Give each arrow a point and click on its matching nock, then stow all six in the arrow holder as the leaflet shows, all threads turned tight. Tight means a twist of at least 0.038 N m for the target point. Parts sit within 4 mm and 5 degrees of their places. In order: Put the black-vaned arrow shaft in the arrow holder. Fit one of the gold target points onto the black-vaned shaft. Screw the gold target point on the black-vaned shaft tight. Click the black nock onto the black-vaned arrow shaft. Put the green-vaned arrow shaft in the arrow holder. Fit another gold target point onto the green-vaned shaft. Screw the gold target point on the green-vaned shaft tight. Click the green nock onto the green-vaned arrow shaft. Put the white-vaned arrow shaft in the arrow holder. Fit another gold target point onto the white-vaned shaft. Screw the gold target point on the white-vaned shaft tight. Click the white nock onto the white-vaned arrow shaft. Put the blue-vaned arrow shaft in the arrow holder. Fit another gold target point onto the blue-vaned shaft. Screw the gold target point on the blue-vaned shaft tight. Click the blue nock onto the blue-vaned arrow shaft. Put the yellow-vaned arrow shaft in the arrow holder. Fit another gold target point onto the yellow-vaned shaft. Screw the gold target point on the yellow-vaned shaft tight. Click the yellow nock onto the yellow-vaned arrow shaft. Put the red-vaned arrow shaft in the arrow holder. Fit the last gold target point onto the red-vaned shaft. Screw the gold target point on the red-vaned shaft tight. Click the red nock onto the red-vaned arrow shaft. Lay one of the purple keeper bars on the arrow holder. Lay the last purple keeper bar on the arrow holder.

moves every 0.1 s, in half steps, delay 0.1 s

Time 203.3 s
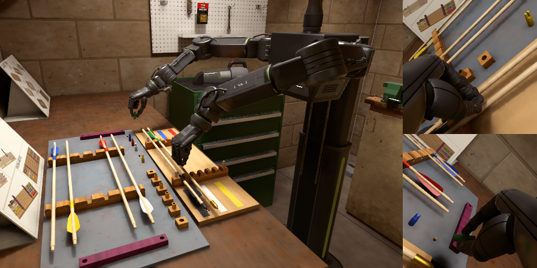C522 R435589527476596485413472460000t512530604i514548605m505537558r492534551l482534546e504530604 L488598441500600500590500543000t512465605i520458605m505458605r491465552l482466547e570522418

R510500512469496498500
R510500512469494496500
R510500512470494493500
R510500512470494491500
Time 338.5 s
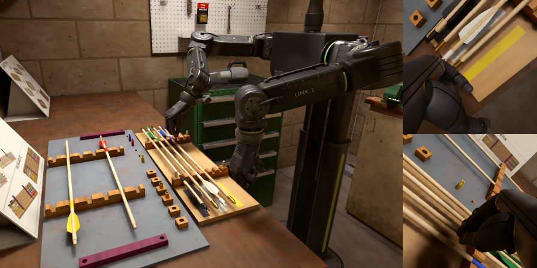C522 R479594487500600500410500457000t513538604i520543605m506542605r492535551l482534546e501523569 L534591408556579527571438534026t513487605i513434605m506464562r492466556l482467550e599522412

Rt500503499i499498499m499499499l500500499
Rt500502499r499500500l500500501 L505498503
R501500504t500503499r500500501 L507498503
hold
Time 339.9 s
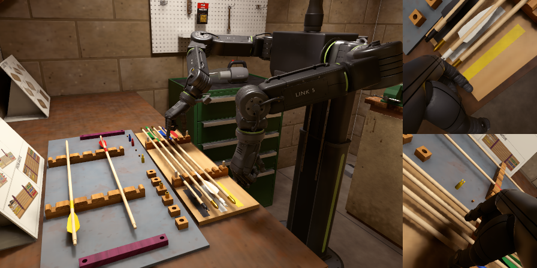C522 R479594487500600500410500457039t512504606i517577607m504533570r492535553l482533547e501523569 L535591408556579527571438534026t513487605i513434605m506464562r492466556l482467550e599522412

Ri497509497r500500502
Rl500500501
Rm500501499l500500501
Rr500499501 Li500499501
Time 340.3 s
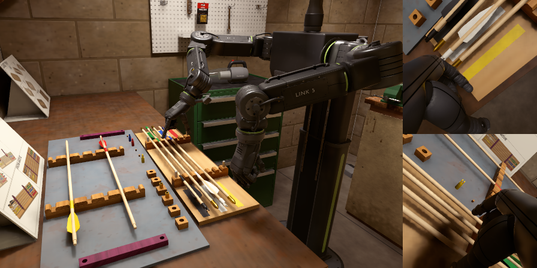C522 R479594487500600500410500457060t513490603i513588604m505536563r492535555l482533550e501523569 L535591408556579527571438534026t513487605i513434605m506464562r492466556l482467550e599522412

Lt500505500i501493501m499499509
Lt500514501i504485501m498489529
Lt500520499i506481499m499463540
Lt500518498i505484498m500451532
Li504491498m502460514
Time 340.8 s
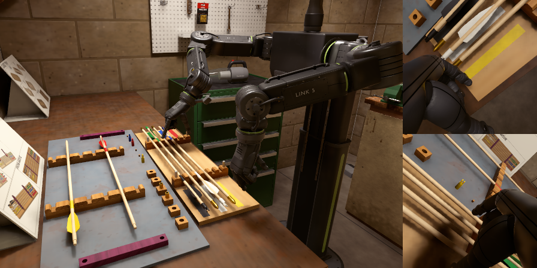C522 R479594487500600500410500457060t513489603i513588604m505537562r492534556l482533550e501523569 L535592408556579527571438534043t513497606i515423607m504460583r492466556l482467550e599522412

Lm502478501
hold
hold
hold
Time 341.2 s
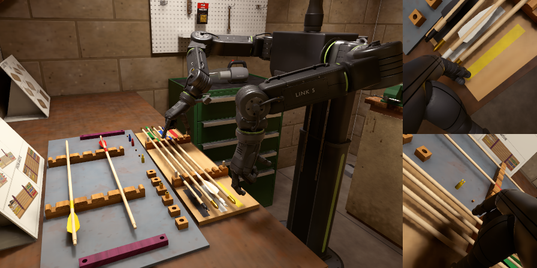C522 R479594487500600500410500457060t513489603i513588604m505537562r492534556l482533550e501523569 L535592408556579527571438534081t512510603i520411604m505413606r492466556l482467550e599522412

hold
R474484515505492505500t500509501i500495501 L479498528494500511500t500491501i500507501m500505500e493492503
R446470526512484510500t500514501i500490501 L457498553490500522500i500508501e487490505
R420470540519476517500t500515501i500488501 L441496574486500531500t500492501i500507501m500505500e487484507
R409480546522470520500t500512500i500491499e500478512 L436496581484500534500t500494500i500505500m500505500
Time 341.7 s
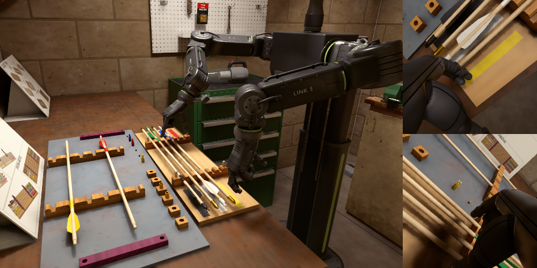C522 R475592488498600503411499454049t513497604i513582606m505537562r492534556l482533550e501522570 L532592411552582525574443536076t513504604i520417605m506415605r492466556l482467550e599521412

R407492546524468522500t500513500i500492499 L434496582484500536500t500495500i500505500m500505500
R409498544524470522500t500513500i500490500 L434498582484500536500t500495500i500504500m500505500
R412504543524470520500t500512500i500488500 L434500580484500536500t500494500i500505500m500505500
R414504543522470520500t500509500i500488500 L434500580484500536500t500494500i500505500m500505500
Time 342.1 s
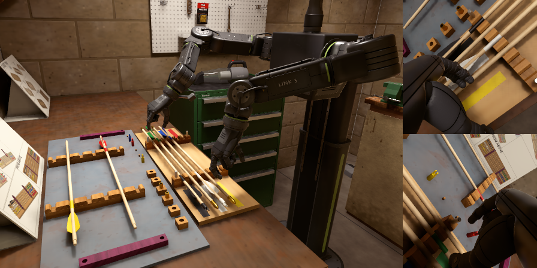C522 R459590496485598515421497439027t513513605i513569605m505537562r492534556l482533550e501519573 L520592424535592516583461540063t513497604i520423605m506420605r492466556l482467550e596519414

R414506543522470520500t500499500i500498500 L434500582484500536500t500495500i500505500m500505500
R412504543523470522500t500504499i500493499m500500499r500500499l500500499 L434500582484500536500t500496500i500505500m500505500
R413506545523470522500t500503500i500495500m501500500r500500499l500499500 L436500581484500536500t500496500i500505500m500505500e442508529
R418504542522472520500t500503499i500496499l501500500 L439500577486500533500t500496500i500505500m500505500e443508531
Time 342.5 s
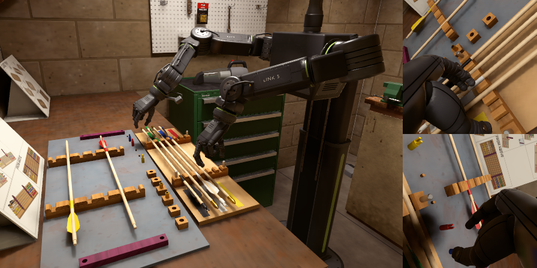C522 R444591503471593523433498426017t513519605i513560605m505537562r492534556l482533550e500520574 L508592437516598507589483543051t513491604i520429605m506426605r492466556l482467550e589520417

R443502531515480515500t500507499i500493499m500500499r500500498l500500499 L457498555490500524500t500496500i500505500m500505500
Rt499500500i500499500m500500501r500500501l500501500 L477500531t500496500i500505500m500505500
R493498505503496504500t500503499i500496499m499500500r500501500 L494500511499500506500t500496500i500505500m500505500
Rt500498501i500503501m500500501r500500501l500500501 Lt500496500i500505500m500505500
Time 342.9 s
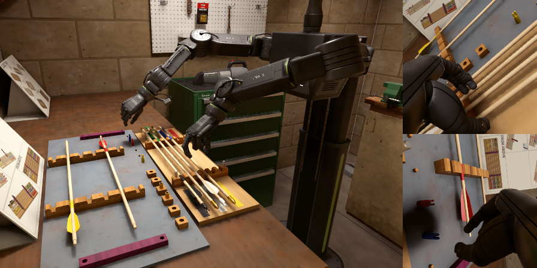C522 R432591508459587528444500417007t513525604i513553605m505537561r492534554l482533549e500522574 L499592447501600500590499544040t513487604i520435605m505433605r492466556l482467550e581520421

Lt500496500i500505500m500505500
L502498500t500496500i500505500m500505500
Lt500496500i500505500m500505500
L502498500t500496500i500505500m500505500
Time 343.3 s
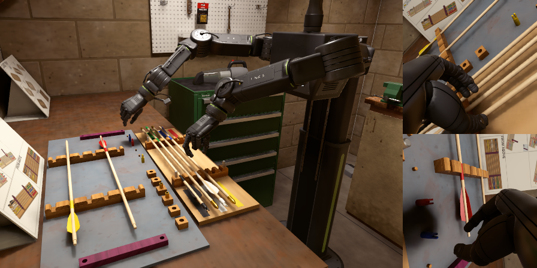C522 R432591508459587528444500417010t513523605i513556606m505537562r492534555l482533550e500522574 L499592447500600501590500544029t513482604i520441605m505439605r492466556l482467550e581521421

L502498498t500496500i500505500m500505500
Lt500496500i500506500m500505500
L502498498t500496500i500506500m500505500
Lt500496500i500506500m500505500
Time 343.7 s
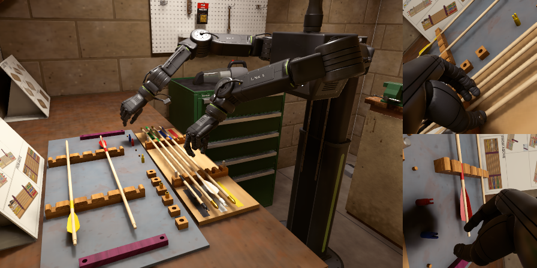C522 R432591508459587528444500417010t513523605i513556606m505537562r492534555l482533550e500522574 L498592446500600501590500544019t513477605i520448606m505445605r492466556l482467550e581521421

Lt500495500i500506500m500505500
Lt500495500i500506500m500505500
Lt500495500i500505500m500505500
Lt500495500m500505500
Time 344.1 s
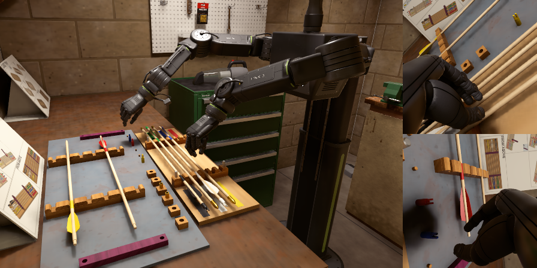C522 R432591508459587528444500417010t513523605i513556606m505537562r492534555l482533550e500522574 L498592446500600501590499544007t513472605i520455606m505451605r492466556l482467550e581521420

R502506502 Lt500495500m500505500
R504532501 Lt500495500m500504500
R504554501 Li499501500m500501500
R504564501 Lt500494498i499503499m500503499r500500499
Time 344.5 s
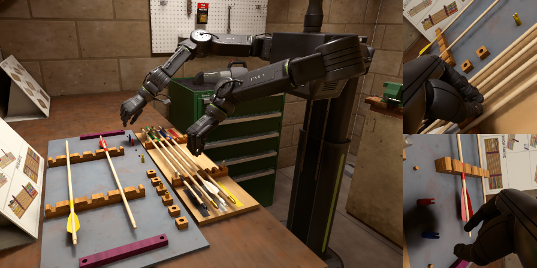C522 R432592508459587528444500417010t513523605i513556606m505537562r492534555l482533550e500523573 L498592446500600501590500544000t513467605i520458606m505456605r492466556l482467550e581521420

R504558501 Lt500492497i499505498m499504498r500500497l500500498
R502550502 Ll501500498
R504538501 Lt500496499i499502499m500502499l501500498
R504524501 Lm500502499r500500498l500499498
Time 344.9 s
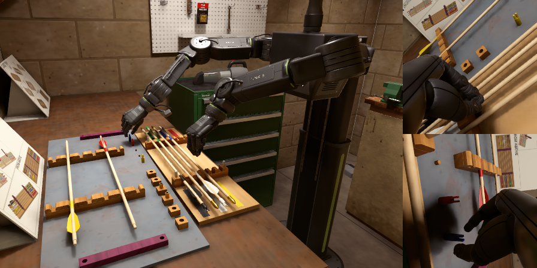C522 R432603508459587528444500417010t513523605i513556606m505537562r492534555l482533550e500530571 L498592446500600501590499544000t513464604i520459605m505458605r492466553l482467548e581521420

hold
Lr500499498
hold
hold
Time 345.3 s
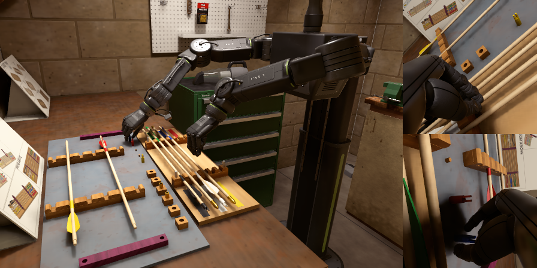C522 R432606508459587528444500417010t513523605i513556606m505537562r492534555l482533550e500532571 L498592446500600501590499544000t512465605i520458605m505458605r492465551l482466546e581521420

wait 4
Rt500505500i500495500
Rt500506500i500494500
Rt500506500i500494500
Rt500505500i501494500
Rt500505500i501494500
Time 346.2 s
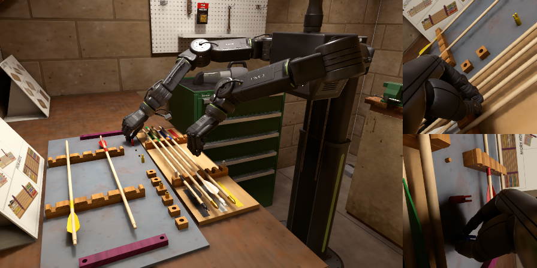C522 R432606508459587528444500417003t513528605i513551606m505537562r492534555l482533550e500532571 L498592446500600501590499544000t512465605i520458605m505458605r492465551l482466546e581521420

Rt500502499i500497499
R504498501t501505498i501494498m500500499r500500499l500500499
Ri501495498m500500497r500500498l500500498
Rt501508498i501493498r500500497
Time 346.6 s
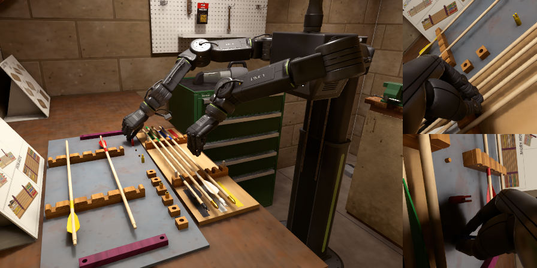C522 R433606508459587528444500417001t513529605i513548606m505537562r492534555l482533550e500532571 L498592446500600501590499544000t512465605i520458605m505458605r492465551l482466546e581521420

Rm500500497l501500498
R502492502 L502500502
R505474503498500500500t500506498m500500498r500501498l500501498 L502508502
R508454509493502497500 L502516502
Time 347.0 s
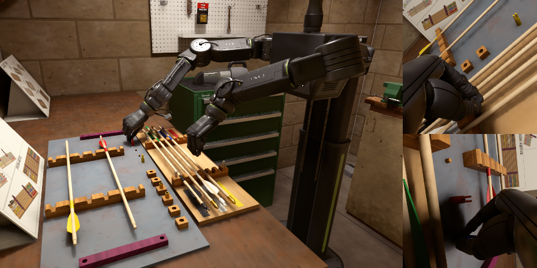C522 R433606508459587528444500417000t513530605i513548606m506537559r492534552l482533547e500532571 L498592446500600501590499544000t512465605i520458605m505458605r492465551l482466546e581521420

R514438520486502492500 L502520502498500500500
R518432529482504489500e499454561 L504522501
R520440533477504488500e500462563 L504522501
R518452531475506488500 L502518502
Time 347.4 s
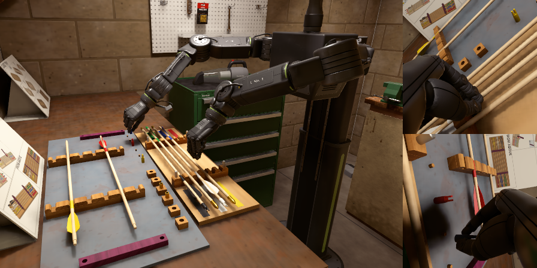C522 R434597510462589523443497418000t513530605i513548606m506537558r492535551l482534546e500526578 L498595446500600500590500544000t512465605i520458605m505458605r492465551l482466546e581522421

R518464529473506487500 L502512502
R518472531469506488500
R520480533463508487500
R521484535457508488500 L502498502
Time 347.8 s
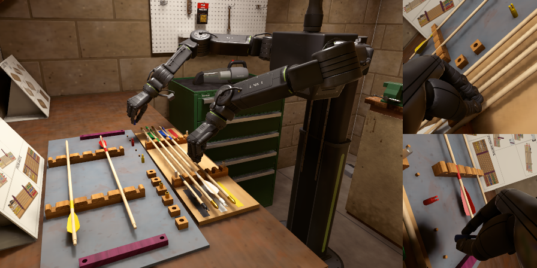C522 R437591514468594512440490420000t513530605i513548606m506537558r492535551l482534546e500523589 L499598446500600500590500544000t512465605i520458605m505458605r492465551l482466546e580524421

R521490537455510486500
R519494535455510488500
R518498533459508487500
R518500529461508487500
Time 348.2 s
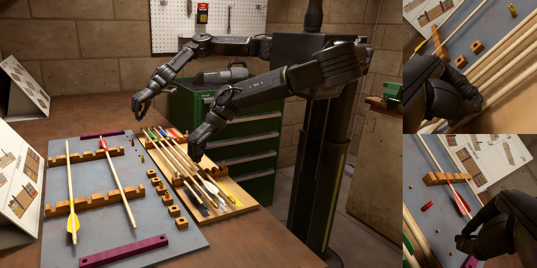C522 R440589520475596488434474429000t513530604i513548606m506537558r492535551l482534546e503527602 L499598446500600500590500544000t512465605i520458605m505458605r492465551l482466546e580524421

R517500527463506487500
R517500525465506486500
R515498526466504484500
R515500526468504484500
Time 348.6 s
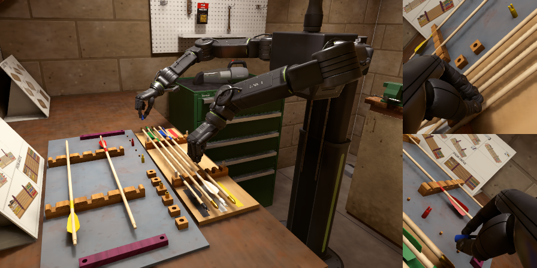C522 R443589523481594470430466437000t513530604i513548606m506537558r492535551l482534546e507532612 L499598446500600500590500544000t512465605i520458605m505458605r492465551l482466546e580524421

R517502525468502482500
R517502523468500480500
R515500524469500477500
R515500524469500475500
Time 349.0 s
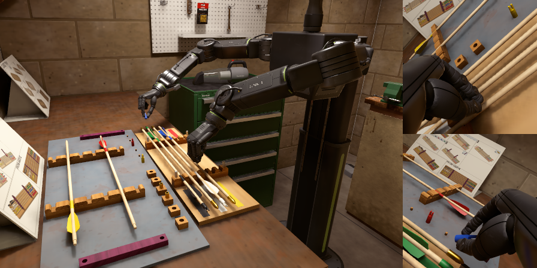C522 R446589528491587452425462446000t512530604i513548606m506537558r492535551l482534546e509532617 L499598446500600500590500544000t512465605i520458605m505458605r492465551l482466546e580524421

R515500528469500473500e493452487
R518502531468498469500e497472493
R521504535465494468500t502506499e500496500
R521508535465494466500e503514507
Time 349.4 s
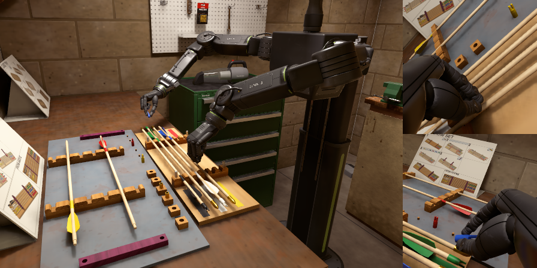C522 R448589531503577436419464453000t512530604i513548606m506537558r492535551l482534546e509525616 L499598446500600500590500544000t512465605i520458605m505458605r492465551l482466546e580524421

R520510533468494469500e504524511
R520512531472496473500e508530511
R520516529478498480500e508532513
R521520527481500483500e508534513
